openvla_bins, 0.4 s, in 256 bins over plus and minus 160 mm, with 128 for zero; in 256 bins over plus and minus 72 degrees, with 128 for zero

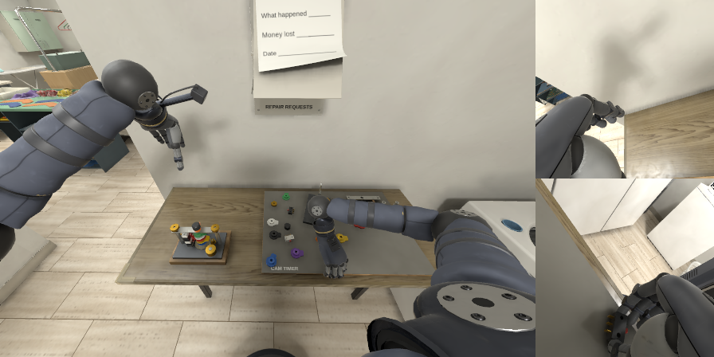R 219 295 617, 0 76 65, 41 59 -70, 27, tips 15 26 124, 21 70 125, 4 67 124, -12 67 122, -28 68 109. L -243 -68 495, 0 76 65, 35 61 -71, 96, tips 15 12 123, 21 -106 124, 4 -106 125, -13 -107 122, -28 -104 102. Base. Camera 1511, 0 -76 -65

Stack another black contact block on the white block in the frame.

128 124 125 128 128 128 29 127 124 129 128 128 128 128 127 128 128 127 128 129 127 128 128 128 128 128 128 128 255 128 128 128 128 128 128 128 128 128 128 128 128 128 128 128 128 128 128
